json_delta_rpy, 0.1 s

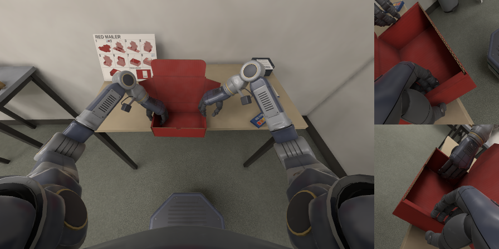R 485 -102 854, -3 2 -100, 6 100 2, 25, tips 15 27 125, 21 66 125, 4 67 125, -13 66 121, -27 69 109. L 490 148 791, -5 13 -99, 3 99 13, 20, tips 16 -34 123, 21 -68 125, 4 -69 125, -12 -69 121, -28 -66 109. Base. Head 0 55. Camera 101 -1 1319, 57 0 -82, 0 -100 0

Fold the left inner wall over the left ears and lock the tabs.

{"right": {"grip": 0.30}, "left": {"grip": 0.03, "thumb": {"thumb_x": 0.0, "thumb_y": -0.9, "thumb_z": -0.7}, "index": {"index_x": -0.1, "index_y": 1.6, "index_z": -1.1}}}
